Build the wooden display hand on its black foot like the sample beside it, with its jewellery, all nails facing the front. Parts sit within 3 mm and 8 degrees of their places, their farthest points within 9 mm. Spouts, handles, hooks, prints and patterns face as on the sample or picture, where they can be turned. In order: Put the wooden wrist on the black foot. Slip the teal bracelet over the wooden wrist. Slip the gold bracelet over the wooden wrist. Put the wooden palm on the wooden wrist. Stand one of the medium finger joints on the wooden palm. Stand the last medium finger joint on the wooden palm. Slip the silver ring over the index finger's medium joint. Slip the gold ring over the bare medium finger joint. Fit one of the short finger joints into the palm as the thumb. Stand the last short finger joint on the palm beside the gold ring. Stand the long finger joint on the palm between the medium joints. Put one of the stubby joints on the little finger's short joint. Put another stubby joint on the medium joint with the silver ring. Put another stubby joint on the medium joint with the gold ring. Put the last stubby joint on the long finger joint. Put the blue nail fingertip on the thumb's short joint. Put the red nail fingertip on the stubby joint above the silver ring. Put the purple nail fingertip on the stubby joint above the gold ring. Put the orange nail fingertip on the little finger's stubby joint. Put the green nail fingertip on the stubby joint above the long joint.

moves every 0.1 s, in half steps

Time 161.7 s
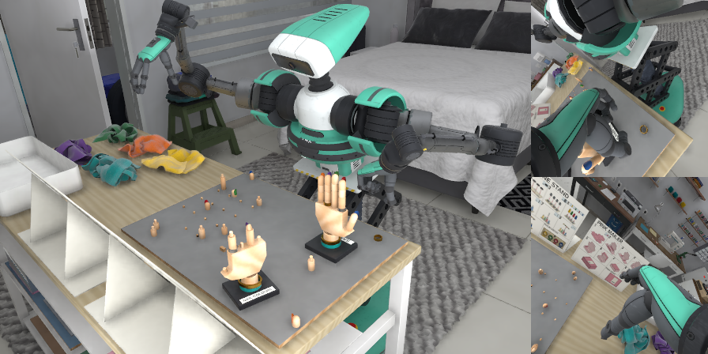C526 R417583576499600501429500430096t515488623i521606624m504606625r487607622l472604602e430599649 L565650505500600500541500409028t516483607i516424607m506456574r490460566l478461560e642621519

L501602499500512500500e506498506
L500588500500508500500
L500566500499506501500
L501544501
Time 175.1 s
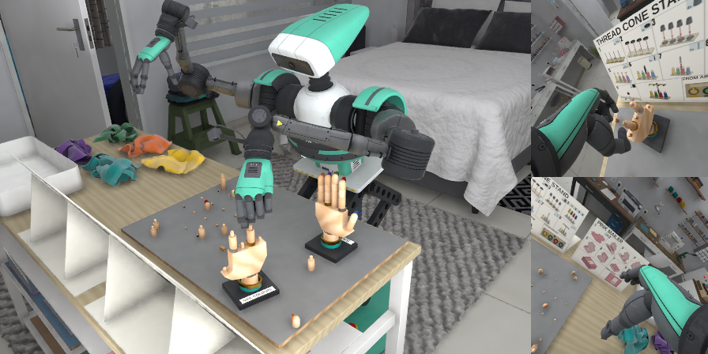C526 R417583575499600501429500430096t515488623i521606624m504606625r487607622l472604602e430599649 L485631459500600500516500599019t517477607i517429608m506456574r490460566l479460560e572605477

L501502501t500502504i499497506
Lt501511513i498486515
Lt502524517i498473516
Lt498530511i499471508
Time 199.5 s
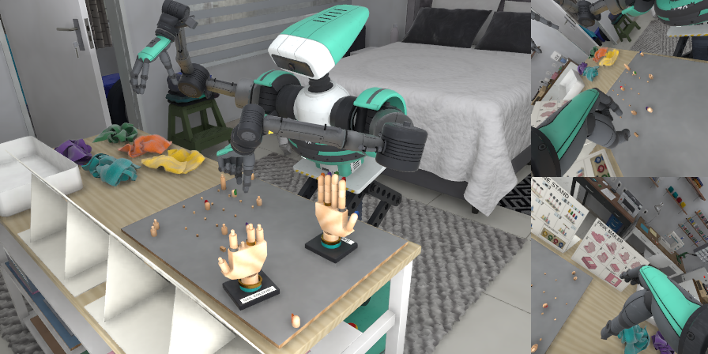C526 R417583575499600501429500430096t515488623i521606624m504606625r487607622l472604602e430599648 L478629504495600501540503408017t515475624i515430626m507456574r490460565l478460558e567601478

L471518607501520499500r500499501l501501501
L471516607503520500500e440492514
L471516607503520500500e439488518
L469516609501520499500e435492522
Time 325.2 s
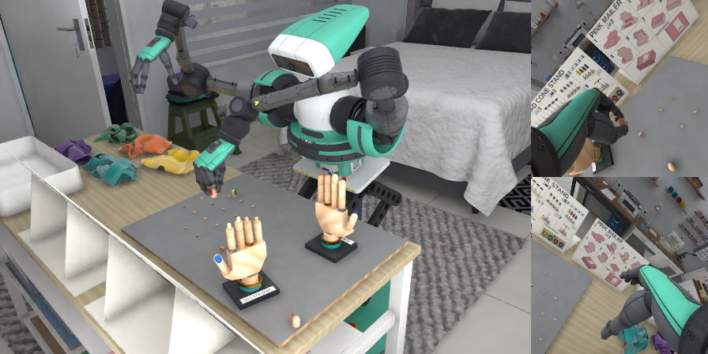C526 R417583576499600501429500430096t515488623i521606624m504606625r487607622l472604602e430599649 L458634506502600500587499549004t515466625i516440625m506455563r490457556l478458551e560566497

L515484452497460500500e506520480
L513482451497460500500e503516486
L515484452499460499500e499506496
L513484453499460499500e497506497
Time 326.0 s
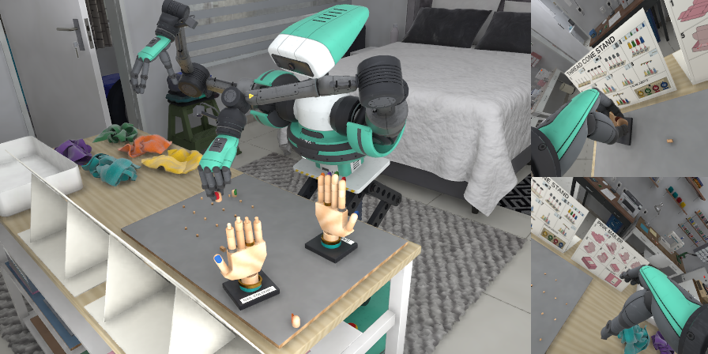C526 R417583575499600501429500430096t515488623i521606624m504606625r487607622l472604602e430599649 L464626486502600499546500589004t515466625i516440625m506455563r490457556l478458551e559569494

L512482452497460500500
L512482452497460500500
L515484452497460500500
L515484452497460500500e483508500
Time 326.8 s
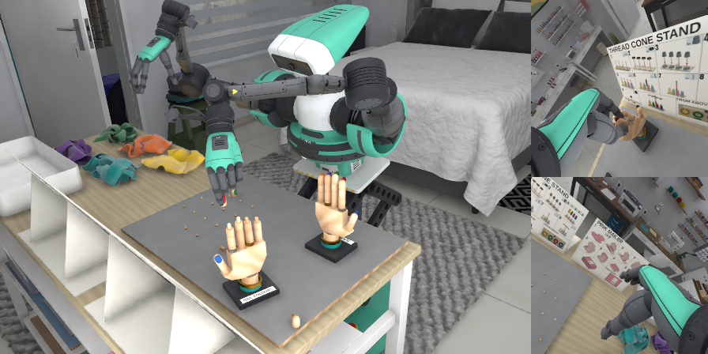C526 R417583576499600501429500430096t515488623i521606624m504606625r487607622l472604602e430599649 L470617464503600497487503599004t515466625i516440625m506455563r490457556l478458551e552570496

L516486451497460500500
L514496455497462500500
L512512460496464501500
L509526472497472500500
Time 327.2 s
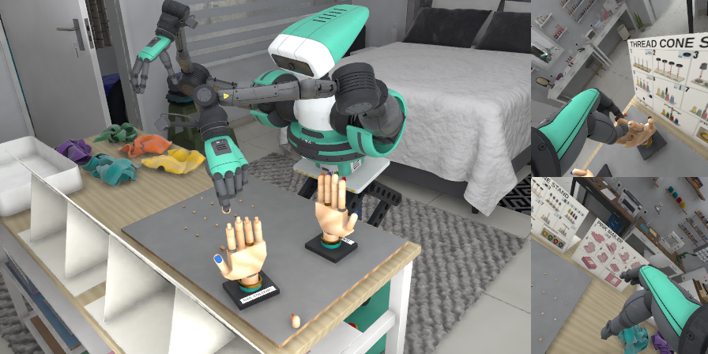C526 R417583576499600501429500430096t515488623i521606624m504606625r487607622l472604602e430599649 L473617455503600496461505592004t515466625i516440625m506455563r490457556l478458551e546573496

L506528486497482500500e482506504
L504524496497490500500
L503516500
hold
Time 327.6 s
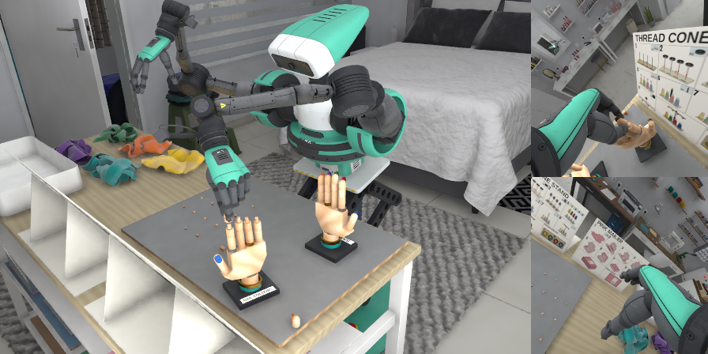C526 R417583576499600501429500430096t515488623i521606624m504606625r487607622l472604602e430599649 L473622454504600495455506589004t515466625i516440625m506455563r490457556l478458551e544575496

L500504500
hold
L500502500
hold
L500504500503502500500
L501506499506506500500
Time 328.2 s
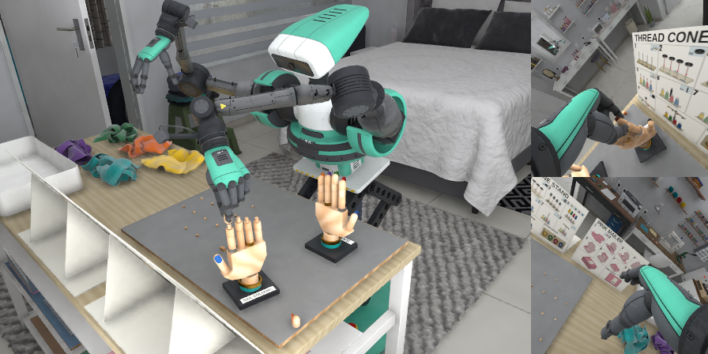C526 R417583576499600501429500430096t515488623i521606624m504606625r487607622l472604602e430599649 L473622454504600496456505589004t515466625i516440625m506455563r490457556l478458551e544575496

L503510497504508501500
L503512500
L501512501
L501512501
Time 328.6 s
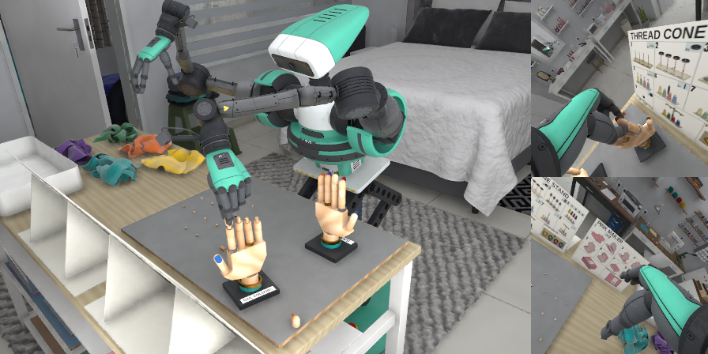C526 R417583575499600501429500430096t515488623i521606624m504606625r487607622l472604602e430599649 L473623453503600497459504591004t515466624i516440625m506455563r490457556l478458551e545575495

L500514500
L500516500
L500502500
hold
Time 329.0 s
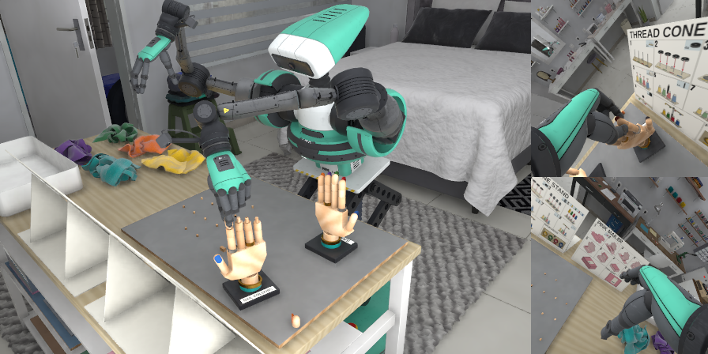C526 R417583576499600501429500430096t515488623i521606624m504606625r487607622l472604602e430599649 L473624454503600497459504591004t515467625i516441625m506455563r490457556l478458551e545576495

hold
Lt503485495
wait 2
Lt503488496i502511496
Lt501495499i501505499
Lt500501500i500499500
hold
Lt500502500i500499500
Lt500502500i500498500
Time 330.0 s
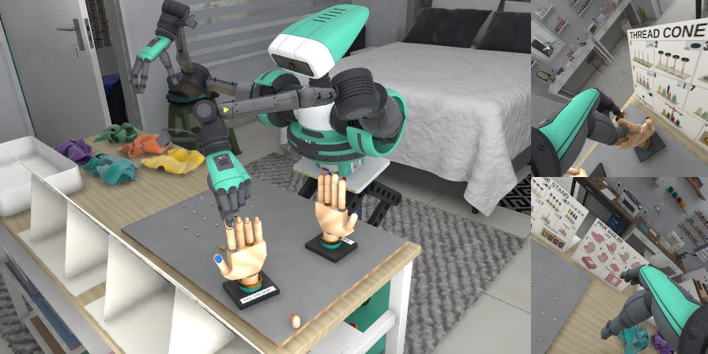C526 R417583575499600501429500430096t515488623i521606624m504606625r487607622l472604602e430599649 L473624453503600497459504591007t516469625i516438626m506455563r490457556l478458551e545576495

Lt500504500i499496500m500500501r500500501
Lm500500502r500502503l500500503
Lm500501507r500502506l501502505
Lm500501505r500501504l501503504
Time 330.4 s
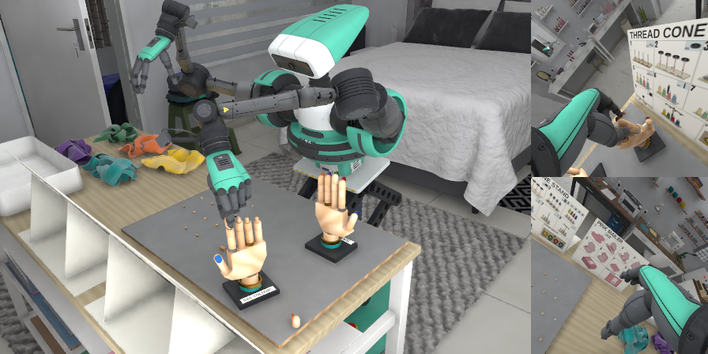C526 R417583576499600501429500430096t515488623i521606624m504606625r487607622l472604602e430599649 L473624453503600497459504591012t515472625i515434626m507456567r490459561l479460555e545576495

Lm500502505l500502504
Lm500501504r500500502l500501504
Ll500500503
L501494499m500500502r500500502
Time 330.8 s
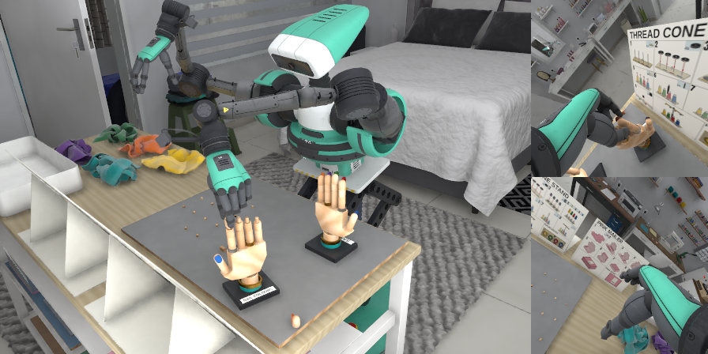C526 R417583576499600501429500430096t515488623i521606624m504606625r487607622l472604602e430599649 L473624453503600497459504591012t515472625i515434626m507458572r490459563l478461559e545576495

L503484500499500499500m500499502r500500502
L501478501r500500502
L501478501496500499500r500500502
L501486499m499499501
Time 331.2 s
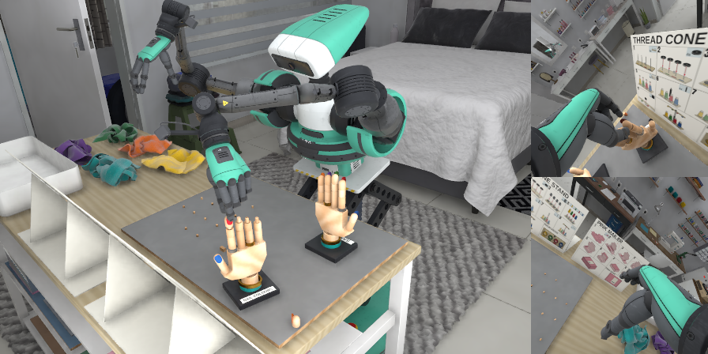C526 R417583576499600501429500430096t515488623i521606624m504606625r487607622l472604602e430599649 L474619453504600496459506591012t515472625i515434626m507457573r490459565l478461559e545574496

hold
Lm500500501
hold
Lt500497500i501503500
Lt500494500i501507500
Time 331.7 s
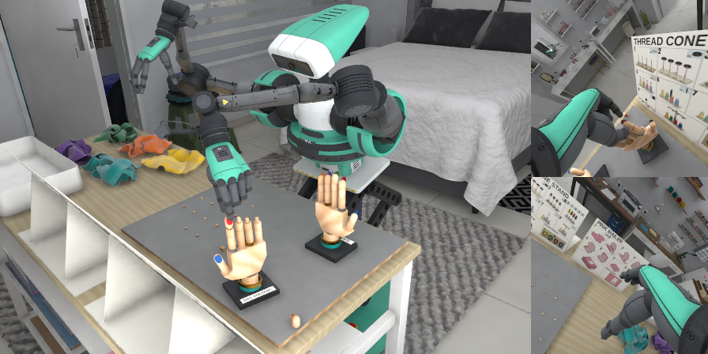C526 R417583576499600501429500430096t515488623i521606624m504606625r487607622l472604602e430599649 L474619453504600495459506591010t515471625i515436626m506457574r490459566l478461559e545574496

hold
Lt499494500i500507500
Lt500495500i501507500
Lt500495500i501507500
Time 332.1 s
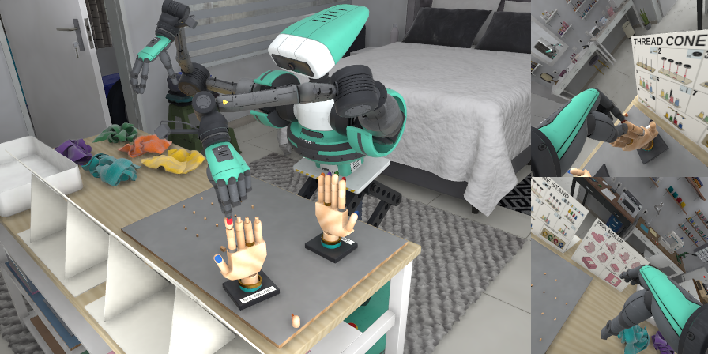C526 R417583576499600501429500430096t515488623i521606624m504606625r487607622l472604602e430599649 L474619453504600495459506591000t515464625i516445626m506457574r490459566l478461559e545574496

Lt500494499i501506499
L501506501t500494499
L501510501t500497499i500504499
L501514501t501492497i502510497m500500497r500500497l501500498
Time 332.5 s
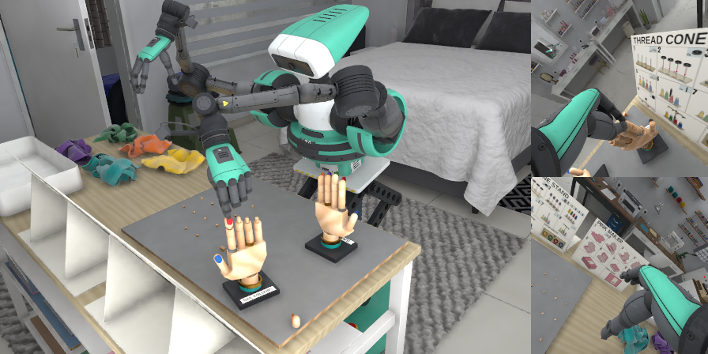C526 R417583576499600501429500430096t515488623i521606624m504606625r487607622l472604602e430599649 L474620453504600495459506591000t515460624i517448626m506457574r490459566l478461559e545574496

L500514500t500496499i501506498
L499514501t500493498i501508497m500500497r500500497l501500497
L500516503m500500498
L501520501t500494498i500503499m500500499l500499500
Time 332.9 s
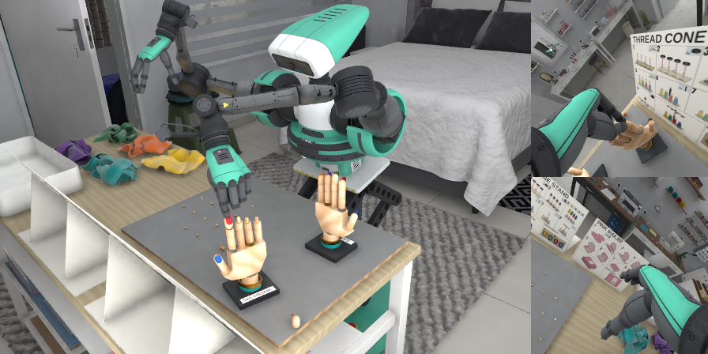C526 R417583576499600501429500430096t515488623i521606624m504606625r487607622l472604602e430599649 L473621454503600495459506591000t515461625i517451625m507457571r490460562l479461556e545575495

L501522499t501490497i501508497
L501526499
L501526499t501493499i501503499r500500501
L501522499m500500501l500501501
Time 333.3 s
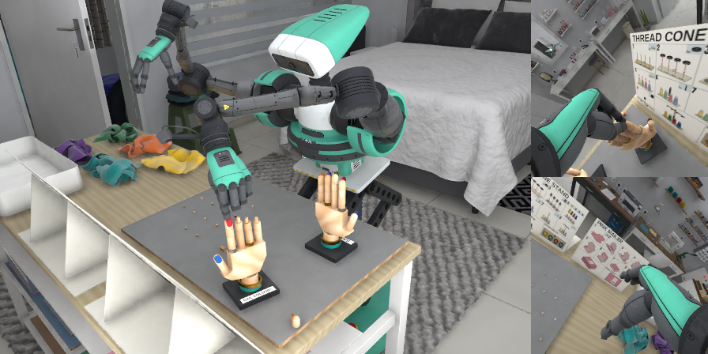C526 R417583576499600501429500430096t515488623i521606624m504606625r487607622l472604602e430599649 L474622454503600495459506591000t515460625i517450625m507457571r490460563l479460557e546575495

Lt501494499i501502500r500500501
L501514499t500498500i499500500m500500502r500500502
L501506499t501488496i501513495r500500501
L501502499t501491497i502512496m499500500
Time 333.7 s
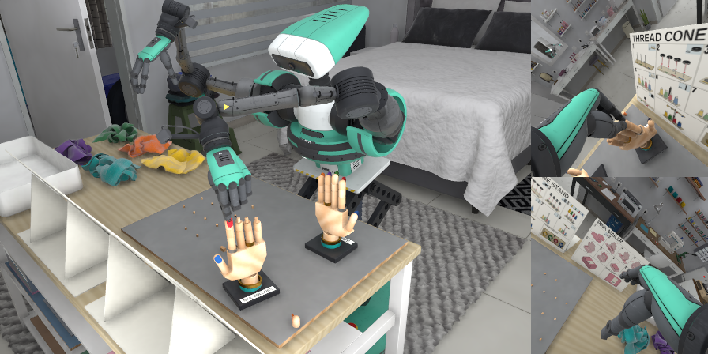C526 R417583576499600501429500430096t515488623i521606624m504606625r487607622l472604602e430599649 L474622454504600495459506591000t514459625i516448626m506457572r490460564l479461558e546575495

Lm500500499r500500499l500500499
Li501508497
Lt501492498i500507498
Lt501496499i500502499
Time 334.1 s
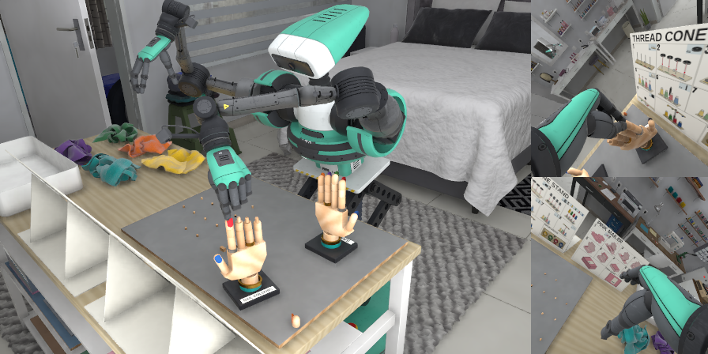C526 R417583576499600501429500430096t515488623i521606624m504606625r487607622l472604602e430599649 L474622454504600495459506591000t514459625i517449625m506457571r490460563l478461557e546575495

Lm500500501r500500501l501500501
L500494500500504500500t501498499i500501500
L500474500500508500500t501508500i499492501m500500502r500500502l500500502e506484509
L500456500500518500500t500518500i498481500e514476509
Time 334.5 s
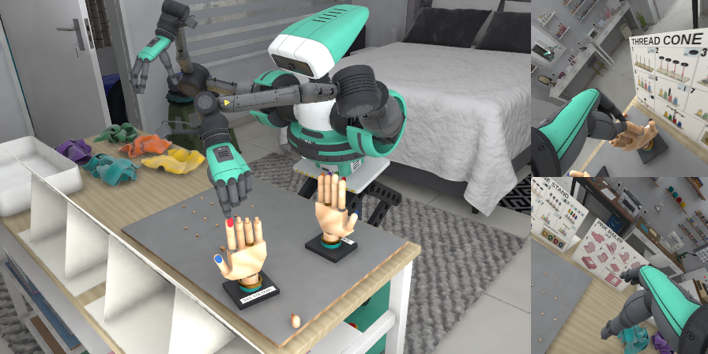C526 R417583575499600501429500430096t515488623i521606624m504606625r487607622l472604602e430599649 L474620454504600495461506592000t515460625i516446626m506457573r490460565l479461558e546574495

L500452500503528500500t500520500i498479500m500500502e524476504
L504456504503536500500i499486499r500500501
L507460510503538500500
L511470520503540500500
